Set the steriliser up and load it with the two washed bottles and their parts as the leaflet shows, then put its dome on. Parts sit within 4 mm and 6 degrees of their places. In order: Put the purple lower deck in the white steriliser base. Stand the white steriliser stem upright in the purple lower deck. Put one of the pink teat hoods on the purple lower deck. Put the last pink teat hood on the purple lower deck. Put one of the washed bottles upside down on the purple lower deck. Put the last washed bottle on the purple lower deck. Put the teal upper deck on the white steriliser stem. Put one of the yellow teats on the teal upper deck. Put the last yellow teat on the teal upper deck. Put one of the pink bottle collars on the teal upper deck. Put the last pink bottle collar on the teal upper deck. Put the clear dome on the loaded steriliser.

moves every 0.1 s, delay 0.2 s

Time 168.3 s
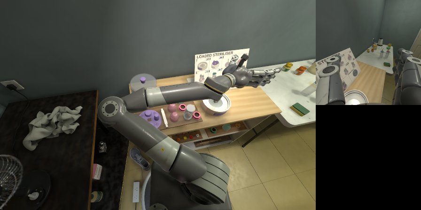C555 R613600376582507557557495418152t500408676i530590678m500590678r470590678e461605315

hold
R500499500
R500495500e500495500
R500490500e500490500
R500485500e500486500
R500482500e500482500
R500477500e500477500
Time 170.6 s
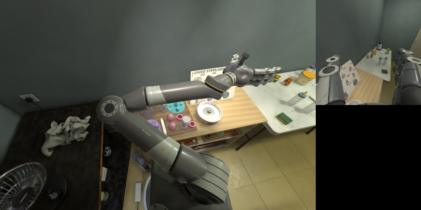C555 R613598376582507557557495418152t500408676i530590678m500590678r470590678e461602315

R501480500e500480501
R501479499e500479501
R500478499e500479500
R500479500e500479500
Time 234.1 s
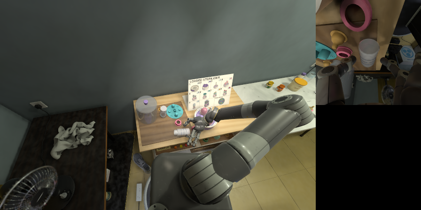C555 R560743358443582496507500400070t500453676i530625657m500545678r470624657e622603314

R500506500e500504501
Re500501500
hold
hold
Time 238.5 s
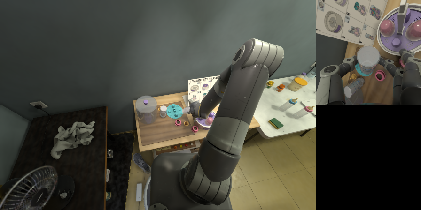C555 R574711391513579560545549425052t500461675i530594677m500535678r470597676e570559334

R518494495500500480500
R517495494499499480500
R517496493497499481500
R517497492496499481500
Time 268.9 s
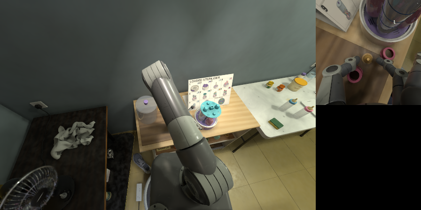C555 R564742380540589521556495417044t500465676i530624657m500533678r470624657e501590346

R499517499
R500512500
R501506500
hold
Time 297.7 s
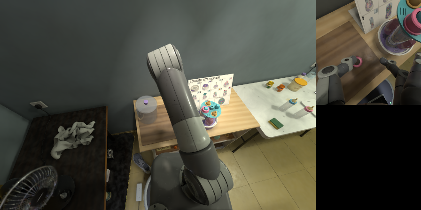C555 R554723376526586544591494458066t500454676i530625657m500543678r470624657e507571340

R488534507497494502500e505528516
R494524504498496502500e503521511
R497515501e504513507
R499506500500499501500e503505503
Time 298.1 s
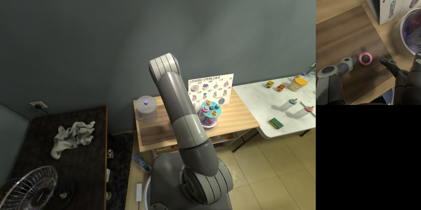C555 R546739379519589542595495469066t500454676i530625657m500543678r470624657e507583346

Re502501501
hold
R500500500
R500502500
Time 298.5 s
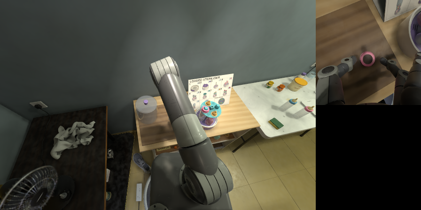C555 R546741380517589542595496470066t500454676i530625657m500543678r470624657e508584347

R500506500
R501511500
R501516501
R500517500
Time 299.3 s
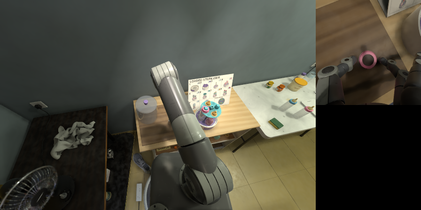C555 R546750380517589542595496470066t500454676i530625657m500543678r470624657e508593350

hold
hold
Rt500506500m500494500
Rt500508500m500493500
Rt500504500i500498501r500499501
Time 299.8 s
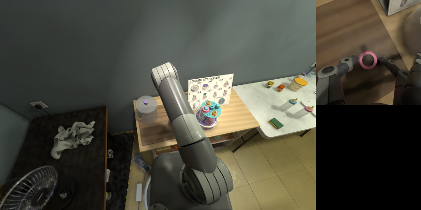C555 R546750380517589542595496470064t500455676i530625657m500542678r470624657e509593350

Rt500503500i500500499r500501500
Rt500505500i500501499m500495500
hold
Rt500505500m500496500
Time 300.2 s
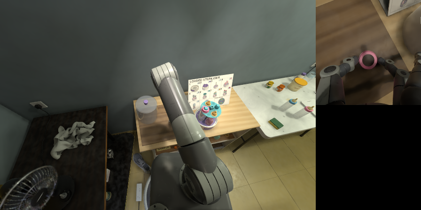C555 R546750380517589542595496470052t500461676i530624657m500536678r470625657e508593350

Ri500498502m500494499r500500499
Rt500508498i500494506m500486496r500497503
Rt500513497i500493506m500478494r500494505
R500499500i500492506m500480494r500492506
R500494500t500514496i500492506m500479494r500492506
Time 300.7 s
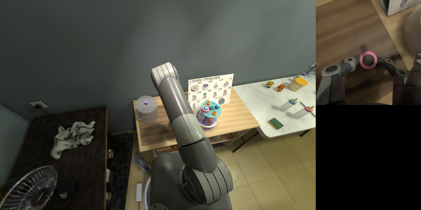C555 R546750380517589542595496470047t500464676i530622660m500533678r470620661e508593350

R500487500i500492506r500492506
R500482500i500492505r500492505
R500480500i500492505r500494504e498481492
R500484500i500492505r500496503
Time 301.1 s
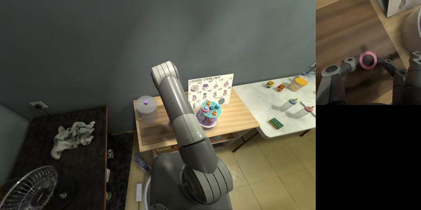C555 R546746380517589542595496470046t500464676i530612667m500533677r470611668e509588349

R500490500i500492505r500495503
R500495500i500492504r500498501
Ri500495502r500501499
Ri500497501r500499500
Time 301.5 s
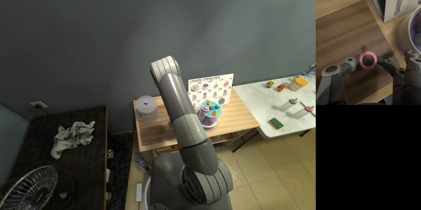C555 R546740380517589542595496470046t500464676i530600674m500533677r470603673e509583347

Ri500497501
R501497500i500497501r500496502
R504490499500502500500r500496502
R508480497500504500500
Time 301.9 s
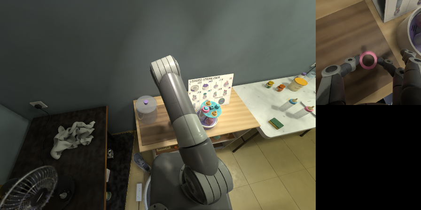C555 R546739380517589542595496470046t500464676i530596676m500533677r470602673e509582347

R514469494499508500500r500497501
R519460493500511500500
R524456493500513500500r500497501
R527455494500515500500
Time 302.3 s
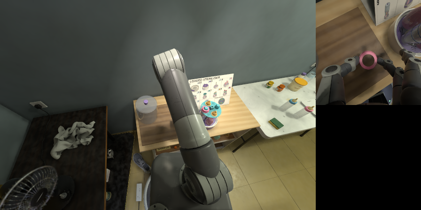C555 R552727377521589540591496460046t500464676i530595676m500533677r470598675e512570341

R530455498500517500500
R532456502499518500500
R533457505499518500500
R534459508500518499500
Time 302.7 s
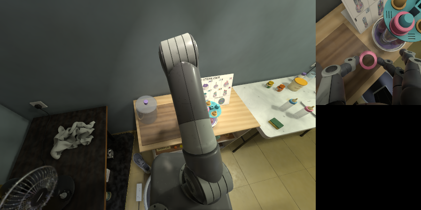C555 R565707376530590533579497438046t500464676i530595676m500533677r470596676e517553330

R537462511500518499500
R540466514500517499500
R545475516500517499500e504502505
R549485517499516499500e512509516
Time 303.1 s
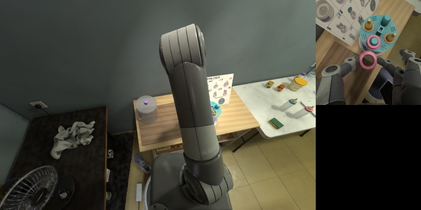C555 R581690380537590524560497420046t500464676i530595676m500533677r470596676e517546323

R552497517499515500500e516517524
R550506517500513500500e520523528
R546511516501510499500e523523526
R539512514501506499500
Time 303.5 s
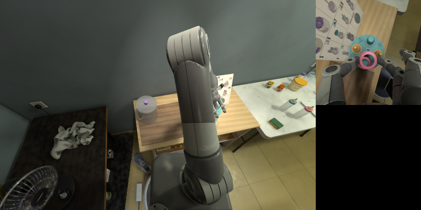C555 R603688387541590514540496408046t500464676i530595676m500533677r470596676e524553332

R528509509
R517505505
R507502502
R501501501500500500500
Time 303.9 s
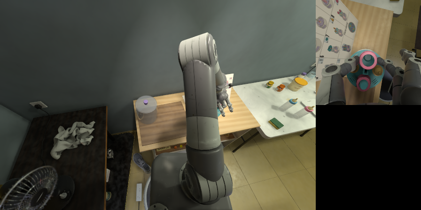C555 R616692392543590512535496406046t500464676i530595676m500533677r470596676e533559339

hold
hold
R500504500
R500509500
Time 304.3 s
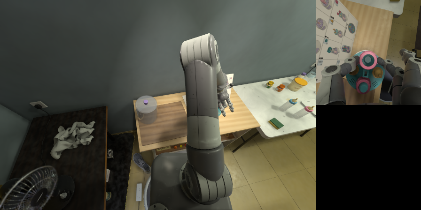C555 R616692392543590512535496406046t500464676i530595676m500533677r470596676e533560340

R500513500
R500514500
R500515499
R500515499
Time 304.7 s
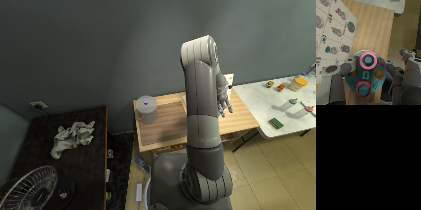C555 R616697392543590512535496406046t500464676i530595676m500533677r470596676e534563342

R500513500
R500510500
R500505500
hold
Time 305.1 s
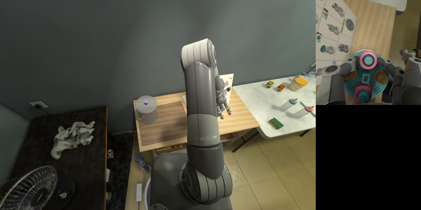C555 R616703392543590512535496406046t500464676i530595676m500533677r470596676e535567344

hold
Rt500511497m500484496r500499500
R500499500t500504499m500495499
Rt500499500m500501500r500501500
Rt500498500m500502500r500501500
Rt500497500m500502500
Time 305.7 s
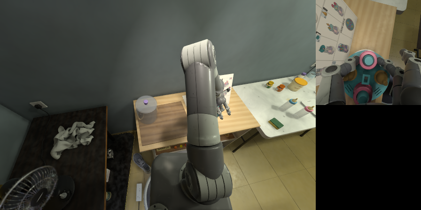C555 R617703392543590512535496406047t500464676i530595676m500534678r470595676e535567344

Rt500496500m500503500
Rt500496500i500514493m500504500r500514492
Ri500517491r500519489
R500497500t500497500i500517490m500503500r500519488
R500489500i500515489r500514490
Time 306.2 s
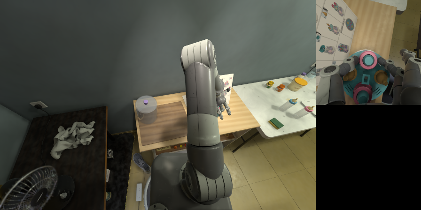C555 R617703392543590512535496406056t500459676i530602673m500539678r470603672e535567345

R496480500500499500500i500513490r500510492
R487474501500496500500i500510493r500507494
R475473501500492500500
R462475503500488500500r500502498
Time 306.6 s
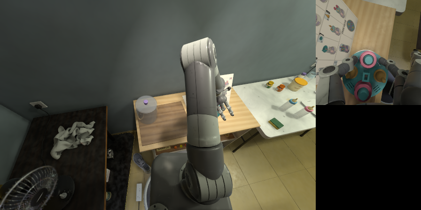C555 R614695392542590514537496407060t500457676i530623658m500541678r470622659e533561340

R454479503500486499500
R451483503500485499500i500501499
R449487503500484500500
R449490503500483501500i500502498
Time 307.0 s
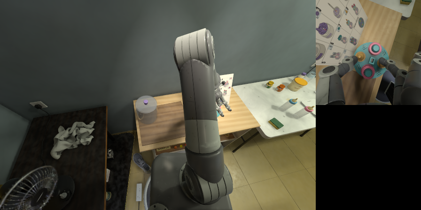C555 R598687393540589521553496415060t500457676i530623658m500541678r470624657e523550330

R450492502501482500500
R450493502501482500500
R451494502500482500500
R452496502500482500500
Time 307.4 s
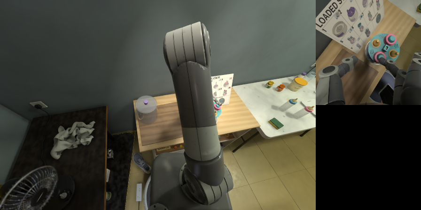C555 R575682395533589532574497432060t500457676i530623659m500541678r470624657e517543319

R452497501500481501500i500503497
R453497501500482501500
R454497501500482501500
R453498502501481500500
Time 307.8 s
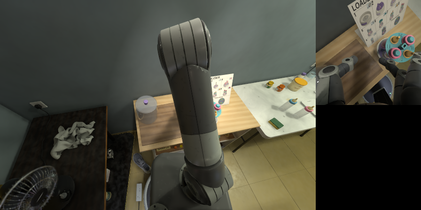C555 R553680395523589540590497456060t500457676i530623659m500541678r470624657e516539312

R453499502501481500500
R452501502500482501500
R452502502500482501500
R451503502500482501500
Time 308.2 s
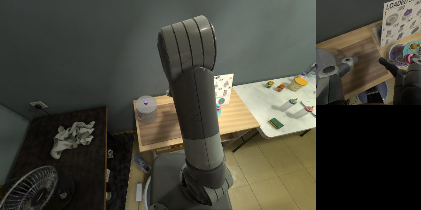C555 R532680396511588546598496483060t500457676i530622659m500541678r470624657e516537309

R450505502500482501500
R449508503501482500500
R449512503501483500500
R450515504500484501500
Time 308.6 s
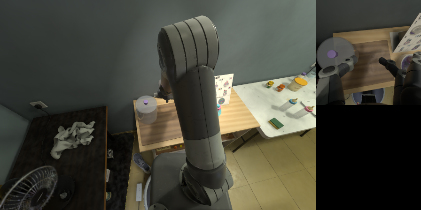C555 R507682397497588548599496514060t500457676i530622659m500541678r470624657e514539311

R453518504500485501500
R458518504500487501500
R464516503500489501500
R474512502500493501500
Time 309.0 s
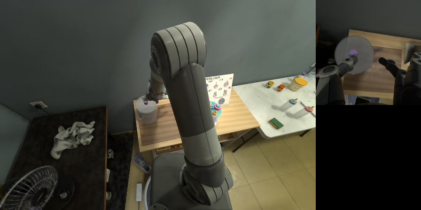C555 R488688399488588546594496533060t500457676i530622659m500541678r470624657e510545318

R485507500500496501500
R494503500
hold
hold
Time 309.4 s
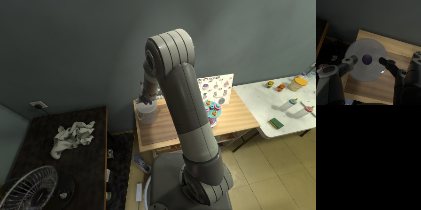C555 R478693399483588544591496542061t500457676i530622659m500541678r470624657e509548321

R501508500
R501516500
R501519500
R501516500501500500500
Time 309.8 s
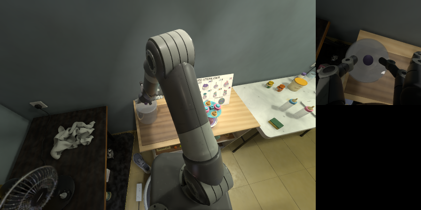C555 R478695400482588544591497542061t500457676i530622659m500541678r470624657e508550323

R501509500
R500502500
hold
hold
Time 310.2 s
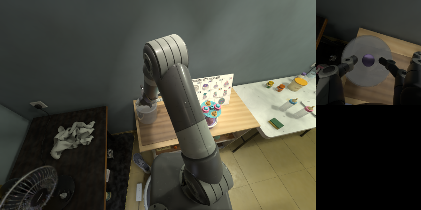C555 R478701400482588545591496542061t500457676i530622659m500541678r470624657e507553326

Rt500508500i500502498m500492500
Rt500512500m500488500
Rt500512500m500488500
Rt500512500i500503497m500489500
Rt500507499i500502498m500490498r500498502
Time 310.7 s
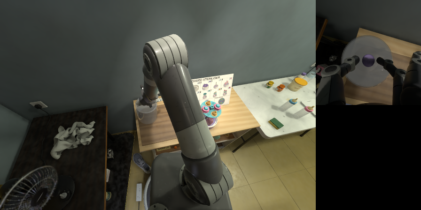C555 R478701400482588545591496542041t500466676i530621660m500530678r470624657e506553325

Rt500502500i500503497m500500501r500501500
Rt500508498i500502498m500487496r500498502
Rt500519493i500499500m500471488r500493506
Rt500527489i500496503m500459480
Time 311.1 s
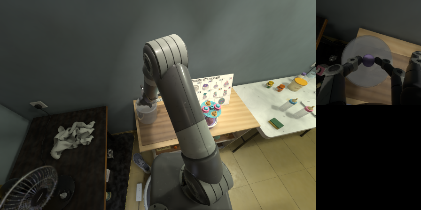C555 R478701400483588545591496542032t500471676i530620661m500526678r470624657e506553325

Rt500525490i500494504m500463482r500492506
R500496499i500495503m500464483r500492506
R500491499t500523491i500498502m500465484r500492506
R500485500i500501500m500466485r500492505
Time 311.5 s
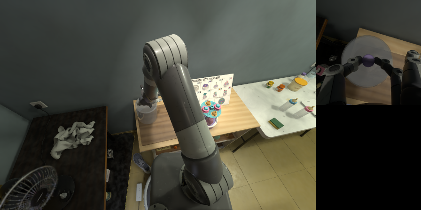C555 R478701399483588545591496542029t500473675i530608670m500525677r470614665e507553325

R501480500t500522492i500502499r500492505
R501479500m500467486r500492505
R500483500t500521492i500499500r500492505
R500490500m500468486r500494503
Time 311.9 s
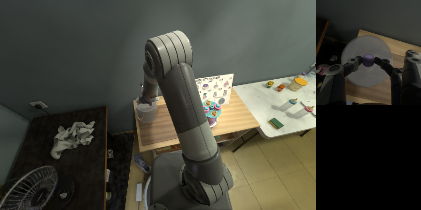C555 R478693399482587545591496542029t500473675i530608670m500525677r470605672e509548321

Ri500498501r500497501
Ri500494503r500498501
Rr500497501
R500499499i500495503
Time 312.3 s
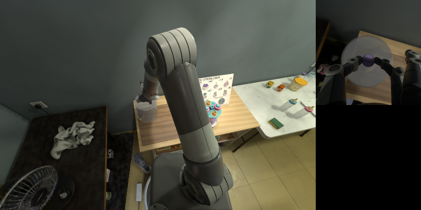C555 R478691399483588545591496542029t500473675i530605671m500525677r470599675e510547320

R503497499i500495503
R508495499
R514491499t500521493i500498501r500499500
R520488500
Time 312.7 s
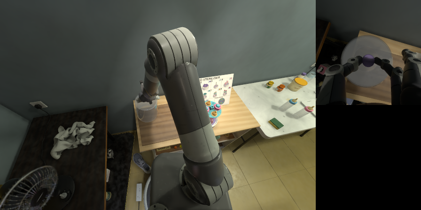C555 R480690399483588545591496542029t500473675i530599675m500525677r470595676e511546319

R526485499
R531482499
R537478498500501500500t500520493m500469487
R543476498499504500500
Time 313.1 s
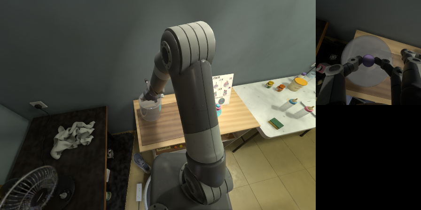C555 R490684399483587545591496542029t500473675i530598675m500525677r470594676e521541317

R546474497499506500500m500470488
R547473497500508500500t500519493
R547472496500509500500
R547472495500510500500
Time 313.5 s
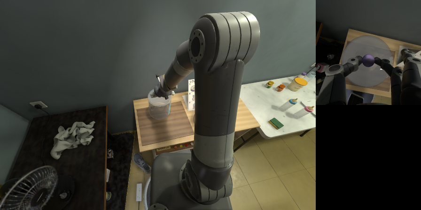C555 R510673398487587547594496534029t500473675i530598675m500525678r470594676e535533309

R547472495500511500500
R546472494499512500500m500471488
R546471494499512500500
R547471494500512500500
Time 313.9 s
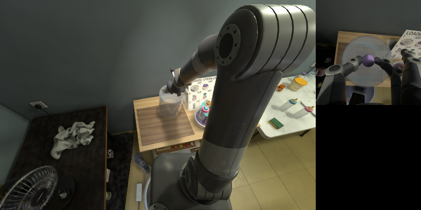C555 R531661396494587548598497518029t500473675i530598675m500525678r470594676e542527296

R547472494500512500500
R547473494500513500500
R548474494500513499500
R549475494500513499500
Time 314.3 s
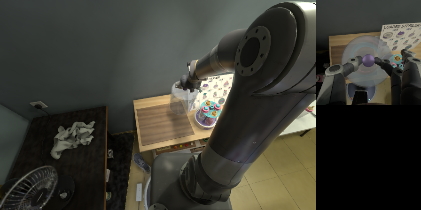C555 R552649393503587549600497500029t500473675i530598675m500525678r470594676e544524285

R550478495500512499500
R552482495499511500500
R551487495499511500500
R550493495500510499500
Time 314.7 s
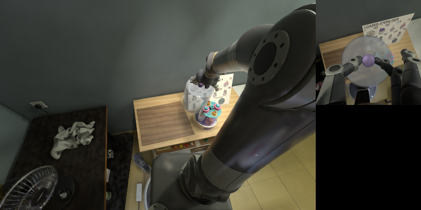C555 R574639391511588547598497482029t500473675i530598675m500525678r470594676e545523280

R547498496500509499500
R541501496500507499500
R534503497500505500500e511502507
R528503497500504500500
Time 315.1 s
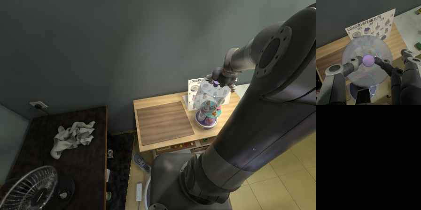C555 R595638389518588545595496469029t500473675i530598675m500525678r470594676e548524282

R522501498501503499500
R513501499
R507500499
hold
